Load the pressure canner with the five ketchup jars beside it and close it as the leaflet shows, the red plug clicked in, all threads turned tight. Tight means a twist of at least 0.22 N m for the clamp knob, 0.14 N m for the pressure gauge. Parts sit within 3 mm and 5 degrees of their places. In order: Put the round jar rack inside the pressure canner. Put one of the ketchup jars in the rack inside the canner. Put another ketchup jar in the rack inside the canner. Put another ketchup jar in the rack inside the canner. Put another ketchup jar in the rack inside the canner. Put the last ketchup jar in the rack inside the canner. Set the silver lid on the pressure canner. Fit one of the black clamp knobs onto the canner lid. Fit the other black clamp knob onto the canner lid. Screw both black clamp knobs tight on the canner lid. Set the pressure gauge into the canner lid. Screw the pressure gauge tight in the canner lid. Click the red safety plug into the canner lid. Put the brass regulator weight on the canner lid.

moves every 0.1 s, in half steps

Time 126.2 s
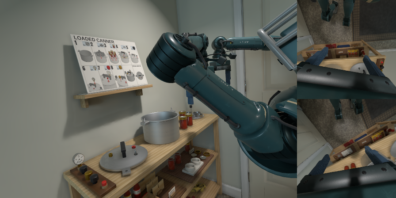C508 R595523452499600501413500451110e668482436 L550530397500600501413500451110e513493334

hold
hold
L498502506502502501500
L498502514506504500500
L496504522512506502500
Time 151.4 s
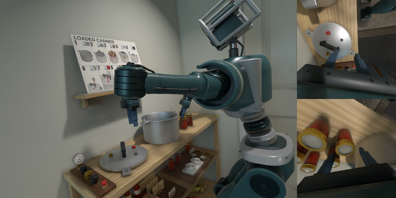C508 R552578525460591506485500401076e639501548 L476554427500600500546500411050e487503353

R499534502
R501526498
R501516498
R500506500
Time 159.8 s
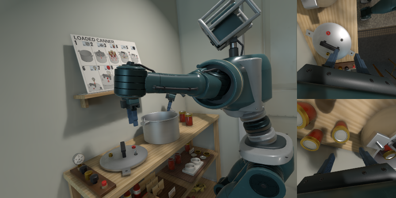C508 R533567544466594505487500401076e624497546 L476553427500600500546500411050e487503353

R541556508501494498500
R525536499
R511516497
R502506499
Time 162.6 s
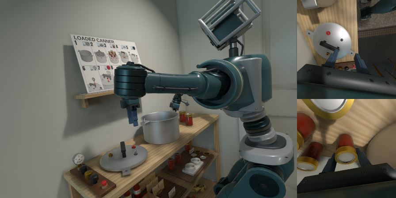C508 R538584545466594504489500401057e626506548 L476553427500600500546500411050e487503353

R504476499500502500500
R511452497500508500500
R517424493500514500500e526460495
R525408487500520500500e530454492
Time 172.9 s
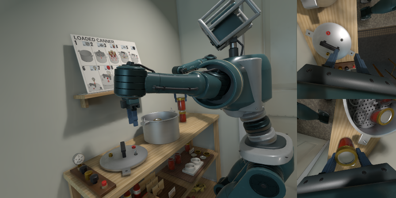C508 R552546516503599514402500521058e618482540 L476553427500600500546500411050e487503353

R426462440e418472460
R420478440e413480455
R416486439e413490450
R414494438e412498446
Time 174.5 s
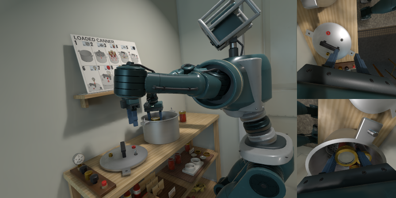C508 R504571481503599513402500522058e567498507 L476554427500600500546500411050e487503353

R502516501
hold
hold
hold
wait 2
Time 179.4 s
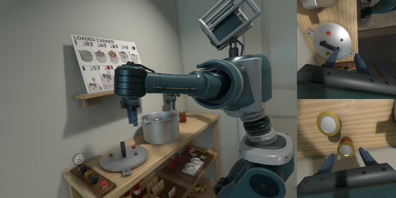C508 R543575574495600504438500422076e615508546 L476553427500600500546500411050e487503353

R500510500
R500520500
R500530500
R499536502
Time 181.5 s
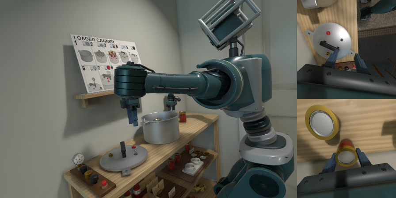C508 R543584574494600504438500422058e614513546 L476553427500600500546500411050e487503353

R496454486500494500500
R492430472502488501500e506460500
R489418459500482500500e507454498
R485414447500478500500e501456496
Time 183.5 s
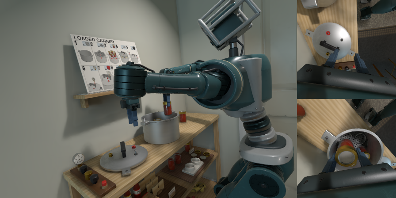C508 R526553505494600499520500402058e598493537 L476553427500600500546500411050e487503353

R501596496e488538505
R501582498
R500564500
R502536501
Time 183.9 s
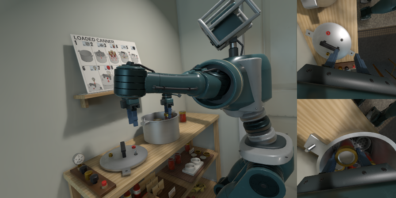C508 R526571505494600499520500402058e595501538 L476554427500600500546500411050e487503353

R502514501
R500504500
hold
hold
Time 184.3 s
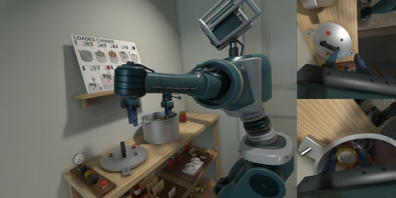C508 R526574505494600499520500402058e595503538 L476553427500600500546500411050e487503353

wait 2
R499506502
R499516502501500502500
R500526500
R500528500499500502500
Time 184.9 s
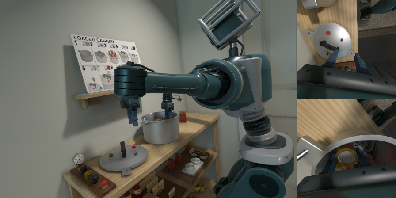C508 R526577505493600499520501402058e595504538 L476553427500600500546500411050e487503353

R500524500
R500516500
R500508500
R500504500500500500510
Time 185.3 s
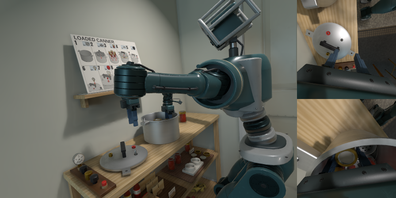C508 R526581505493600499520500402058e595507538 L476553427500600500546500411050e487503353

hold
hold
hold
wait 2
R500476500
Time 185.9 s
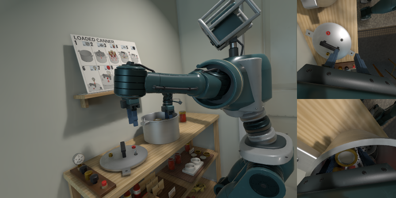C508 R526581505493600499520500402068e595507538 L476553427500600500546500411050e487503353

R500448500
R501422502500502500500
R504408507500504500508e517450499
R512408522500512500500
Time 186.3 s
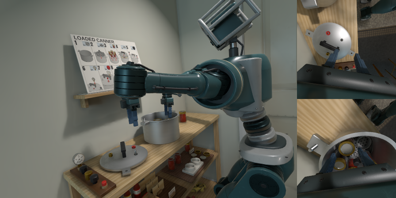C508 R527566506493600499519501402070e597499538 L476554427500600500546500411050e487503353

R522418538500520500500
R537442557501528502500
R549466571501534502500
R556486578500536500500
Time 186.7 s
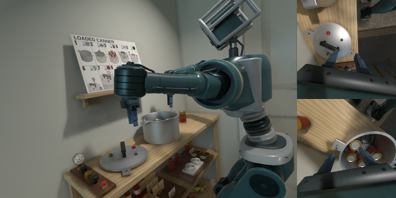C508 R534553517491600501498501400076e610493542 L476553427500600500546500411050e487503353

R558500578502538501500e574496518
R555512575501538502500
R551520572501538502500
R546530570501538502500
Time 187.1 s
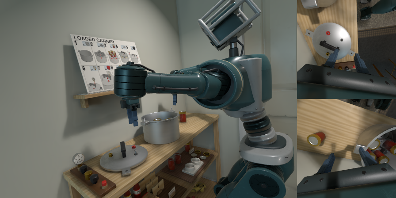C508 R545554532490599504473501404076e625494546 L476553427500600500546500411050e487503353

R539536570501536502500
R537540570502536501500
R537544570502538501500
R538548574501538502500e532520504
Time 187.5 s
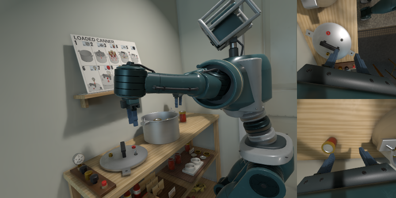C508 R554563550490599508444501417076e634500548 L476553427500600500546500411050e487503353

R540552575501534502500e529518502
R534546567501528502500
R527538554501522502500
R517524532500514500500
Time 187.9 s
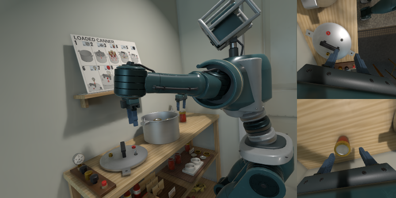C508 R562573565490599510427500432076e640504548 L476553427500600500546500411050e487503353

R508510515
hold
R500500500502500501500
hold
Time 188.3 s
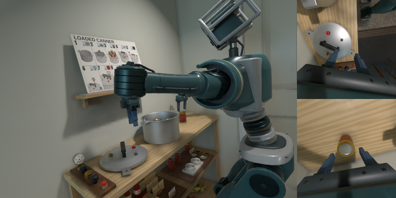C508 R563574567491599511425500433076e640505548 L476553427500600500546500411050e487503353

hold
R500508500
R500520500
R500532500
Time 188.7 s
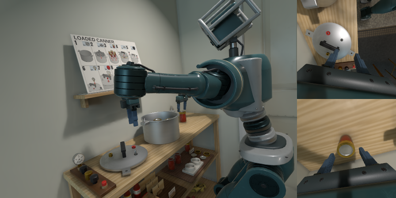C508 R563577566491599511425500433076e640505548 L476553427500600500546500411050e487503353

R500536500
R502534499
R500526500
R500514500
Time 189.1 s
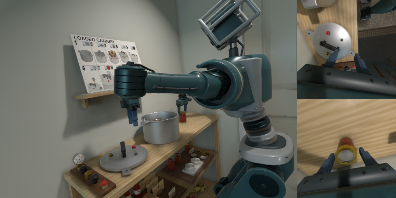C508 R563584566491599511425500433076e639508549 L476553427500600500546500411050e487503353

R500506500
hold
hold
R500500500500500500460
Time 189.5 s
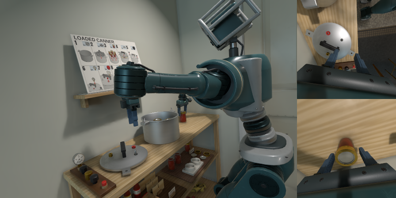C508 R563584566491599511425500433076e639508549 L476553427500600500546500411050e487503353

R500500500500500500460
R500500500500500500460
R500500500500500500460
R500500500500500500490
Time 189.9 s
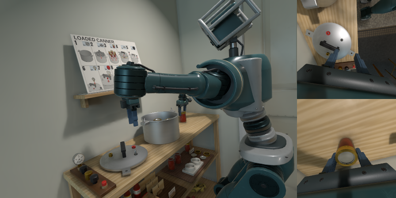C508 R563584566491599511425500433057e639508549 L476553427500600500546500411050e487503353

R500500500500500500490
R500500500500500500490
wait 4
R498478493 L494508505502492501500
R496454484 L489516509502482499500
R491430468 L484524510502474499500
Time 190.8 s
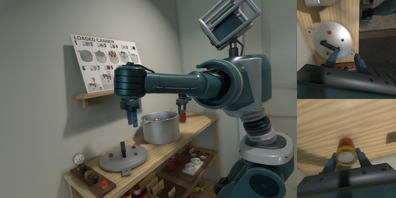C508 R563580565491599511425500433057e640507548 L474555428501600501552501414050e487503354

R490420451e504464495 L482528511504468499500
R486418437 L481530513504464499500
R484424430 L481528513505462497500
R483430426 L483526514505464497500e498498508
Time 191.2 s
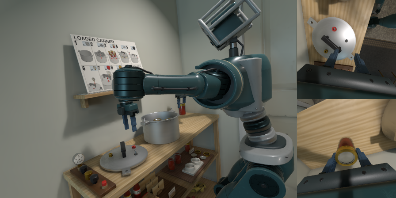C508 R560563552491599511425500433057e640499547 L470561431502600504573502431050e486505356

R480430423 L484524512504464499500
R478432420e469458491 L484522512504464499500
R474436419 L484524512504464499500
R468444419 L484524512506462500500
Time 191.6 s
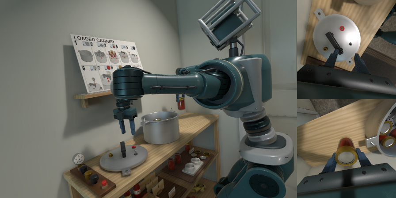C508 R556550537491599511425500433057e634491545 L467566434501600508587502451050e485505358

R462454418 L484522510507462498500
R455466415 L484522510505464497500
R447476413e422466474 L484524512504464499500
R442484416e416468468 L483526514504464499500
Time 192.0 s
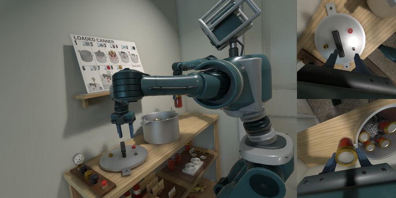C508 R546541515491599511425500433057e619484541 L463572436500599512598502481050e485506359

R440490417500500500500e415476464 L481524513505464497500
R440496417e414484459 L481526513505464497500
R440502417e417490456 L479528513504464499500
R442512422e420496453 L481526513504468499500
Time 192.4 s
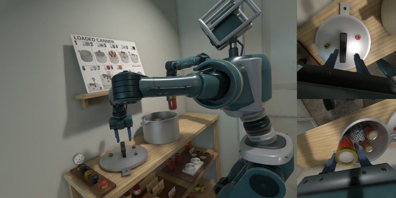C508 R533540497492599511425501433057e600480532 L459578439498599516600501509050e483508361

R448526432 L484524510504476499500
R463552451 L489514507502486501500
R478576470 L495506503500492500500
R491592487
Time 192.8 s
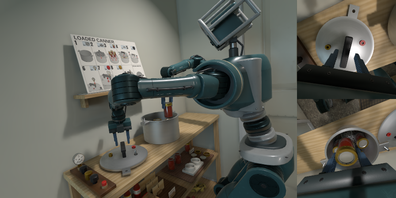C508 R525549486491599511425501434057e587484525 L456581441496598517598500521050e483509363

R499596498
R502586501e481536501
R502568501 L500500500
R502542501
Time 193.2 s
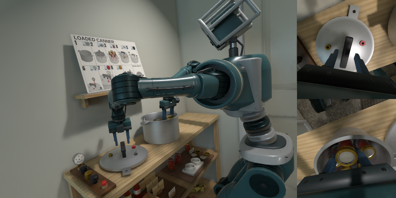C508 R524570485491599510425500433057e583493526 L456581441496598517598500522050e483509363

R500518500
R500504500
hold
hold
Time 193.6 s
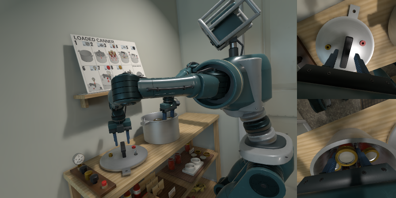C508 R524573485491599510425500433057e582494526 L456581441496598517598500522050e483509363

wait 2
R501506498
R501518498
R501526498
R501528498
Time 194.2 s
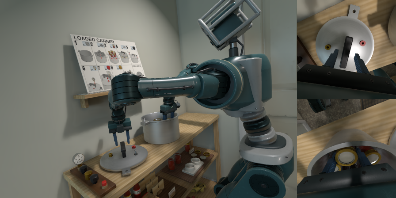C508 R524577485491599510425500433057e581496525 L456581441496598517598500522050e483509363

R501524498
R500518500
R500508500
R500504500500500500511
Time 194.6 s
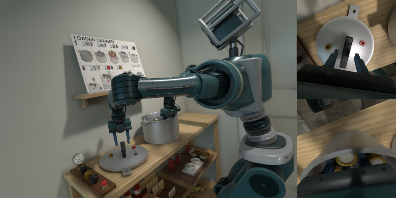C508 R524581484491599510425500434057e580499525 L456581441496598517598500522050e483509363

hold
hold
hold
hold
hold
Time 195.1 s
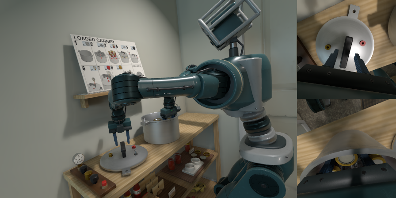C508 R524581484491599510425500434068e580499525 L456581441496598517598500522050e483509363

R500476500 L499510502
R500448500 L499520504
R501422502 L497530503
R506408508500500500482 L498536501
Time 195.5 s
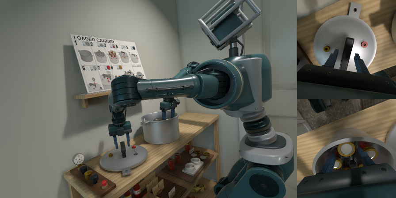C508 R524568485491599510425500433068e583494526 L456586442496598517598500522050e482510365

R519410520498500499500e542450515 L500534500
R537424536497498497500 L501528498
R555444554497496497500 L500518500
R568464566497496495500 L500508500500500500460
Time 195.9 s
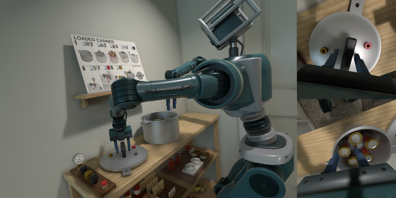C508 R534553494492599508427500432050e595485532 L456592441496599517598500522050e482512366

R572474572495496494500 L501500502500500500460
R576480573495496494500 L501500502500500500460
R577484576495496494500e600506535 L500500500
R575486575495496494500e599510526
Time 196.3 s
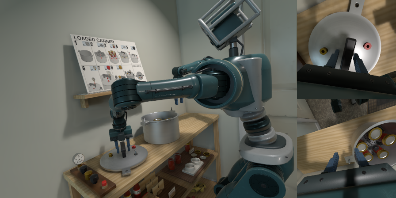C508 R550549511495600505429500430050e616486542 L456592442496599517598500522041e482512366

R575488575495496494500e598518521 L500498500500500500460
R575490575495496494500e596520514 L500498500500500500464
R575490575497496495500e594520508
R574490573497496495500e589522502 L500500500
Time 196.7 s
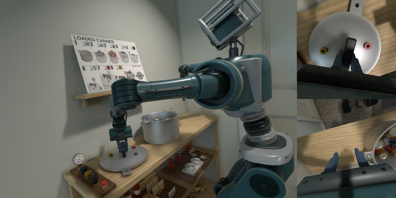C508 R565547526498600502431500428050e638491545 L456592442496599517598500522024e482512366

R566492566497496497500
R553494554499498498500
R532496533
R512498514501500498500
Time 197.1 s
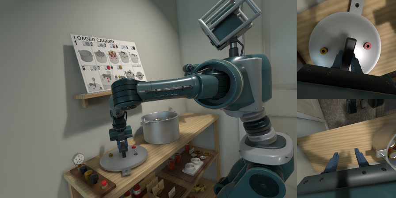C508 R576546537499600500432500426050e651495545 L456592442496599517598500522024e482512366

R503498505
hold
R500500500
hold
L500496500
L502478499500502500500
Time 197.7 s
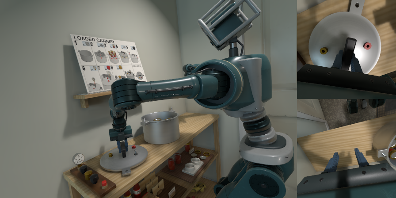C508 R577546538500600500432500426050e651495544 L456592441496599517598500522024e482512366

L506454495500504500500
L513422491501508502500
L522402482501512502500
L530396476502516501500
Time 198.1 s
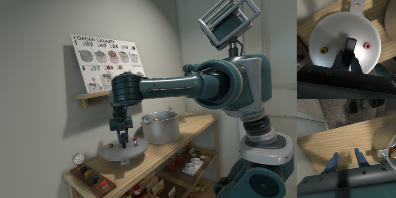C508 R577545538500600500432500426050e651495544 L459576438497599517599501515024e484509360

L535400475502518501500e519480458
L539404481501520502500e519476466
L543404488501522502500
L547408504499524502500
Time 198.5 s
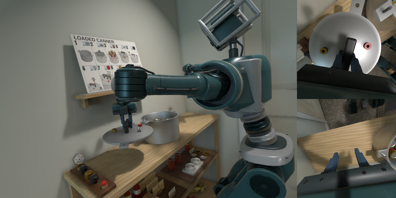C508 R577545538500600500432500426050e651496544 L468556434499598517600502499024e488505352

L550416521499526502500
L556432542501528502500
L562448557501528502500
L565464568501528502500
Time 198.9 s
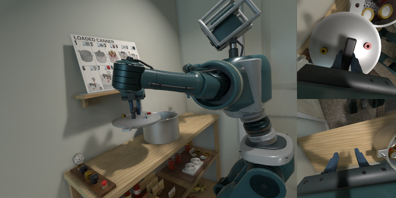C508 R577545538500600500432500426050e651496544 L479545443500598517598503480024e486499359

L563478575502528501500e484466573
L562488579500528500500e486468579
L560494579499526502500e491472585
L559498581501526502500e496478589
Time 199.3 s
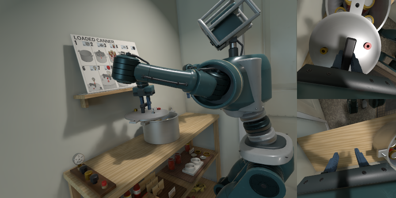C508 R577546538500600500432500426050e651495545 L494543462503599517591504458024e483492376

L556496584501526502500e500482590
L554498585501524502500e505486594
L549502586501524502500e511492595
L545506587501522502500e516496593
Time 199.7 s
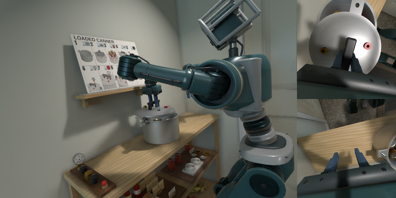C508 R577546538500600500432500426050e651495544 L506544481505599516581506441024e484490397

L541512584502520501500e521500590
L533512571502516501500
L524510553499510502500
L514504531499504502500
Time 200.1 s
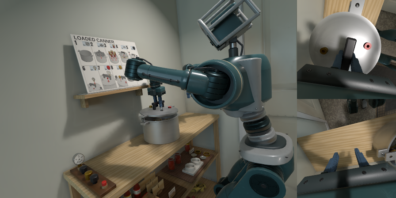C508 R577546538500600500432500426050e651495544 L513548496506599515574506433024e488491414

L505498512502502501500
L499494502
hold
hold
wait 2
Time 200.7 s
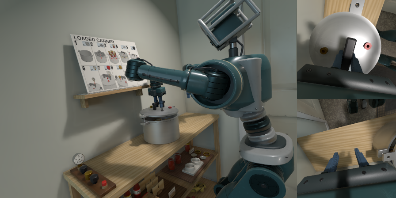C508 R577546538500600500432500426050e651495544 L513549497506599516574506433024e488491416

hold
hold
hold
L501492498
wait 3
L500494500
L499498502
L501502504501498498500
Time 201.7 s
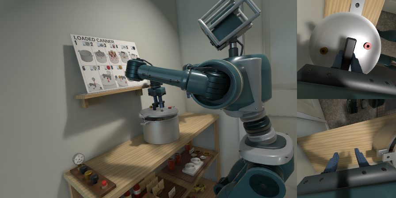C508 R577546538500600500432500426050e651495544 L513549497506598516574506433024e488492416

L501504502
L500504500499500498500
L500504500
L500504500499500498500
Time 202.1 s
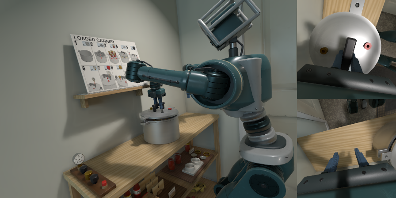C508 R577546538500600500432500426050e651495544 L513552497508598515574504433024e488493417

L500504500499500498500
L500504500497500497500
L500504500
L500504500499500498500
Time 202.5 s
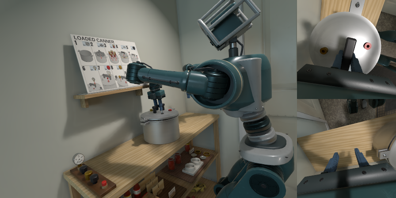C508 R577546538500600500432500426050e651495544 L513554498510599513574502433024e488495418

L501504498
L501502498
L500500500
hold
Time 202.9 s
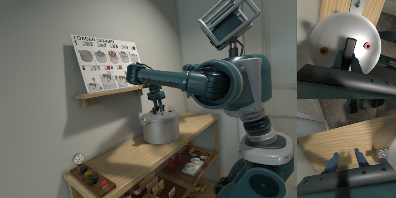C508 R577545538500600500432500426050e651495544 L513556498511599513574501433024e488496418

L500496500500500500500
hold
hold
L501502498500500500521
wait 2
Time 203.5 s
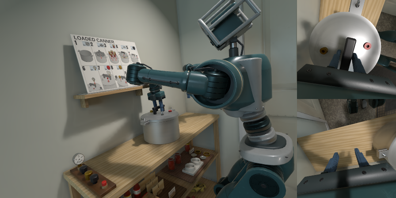C508 R577545538500600500432500426050e651495545 L513556497511599513574501433040e488496418

L500502500
hold
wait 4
L499500498
L486492483
